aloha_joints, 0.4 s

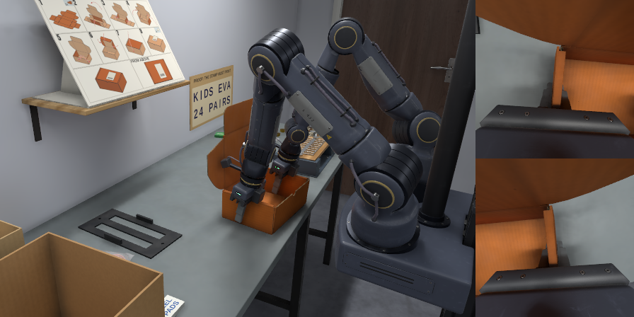R joints -34 52 -27 115 -18 9 35, 445 -117 22, 23 -2 -97, -4 -100 1, 9. L joints -7 48 5 114 -74 26 76, 452 113 23, 23 -1 -97, -3 -100 0, 9. Torso joints 492. Base. Camera -51 1020 613, 46 -81 -37, -86 -51 3
[-0.121, 0.838, 0.086, 1.989, -1.289, 0.450, 1.319, 0.08, -0.589, 0.907, -0.474, 2.016, -0.316, 0.157, 0.612, 0.08, 0.492, 0.000, 0.000, 0.000]

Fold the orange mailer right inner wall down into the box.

[-0.139, 0.826, 0.069, 2.004, -1.323, 0.435, 1.360, 0.06, -0.593, 0.903, -0.476, 2.018, -0.313, 0.158, 0.611, 0.06, 0.491, 0.000, 0.000, 0.000]
